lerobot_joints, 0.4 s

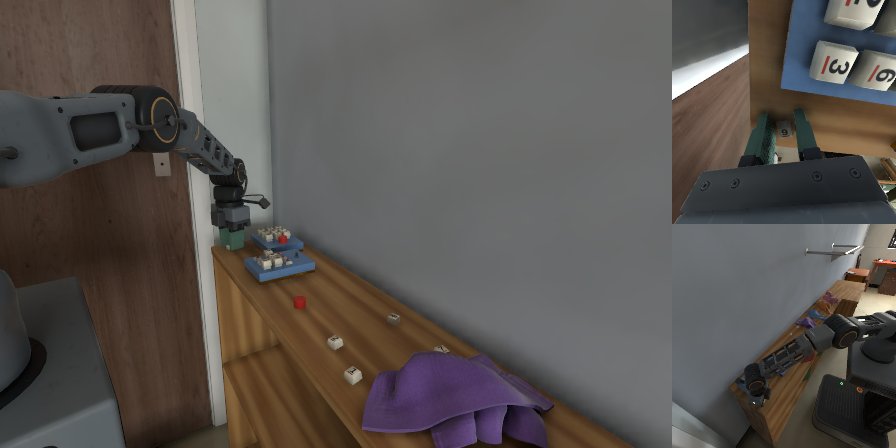R joints -43 74 43 0 63 31, 517 430 14, 0 0 -100, 20 -98 0, 26. Torso joints 465. Base. Camera 164 -386 318, 63 72 -28, 75 -66 2
{"j1.pos": -43.2, "j2.pos": 73.9, "j3.pos": 42.7, "j4.pos": 0.1, "j5.pos": 63.2, "j6.pos": 31.5, "grip.pos": 28, "t1.pos": 464.5, "forward.pos": 0.0, "left.pos": 0.0, "turn_left.pos": 0.0}

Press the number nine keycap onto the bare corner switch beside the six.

{"j1.pos": -43.2, "j2.pos": 73.9, "j3.pos": 42.8, "j4.pos": 0.1, "j5.pos": 63.1, "j6.pos": 31.5, "grip.pos": 0, "t1.pos": 464.5, "forward.pos": 0.0, "left.pos": 0.0, "turn_left.pos": 0.0}
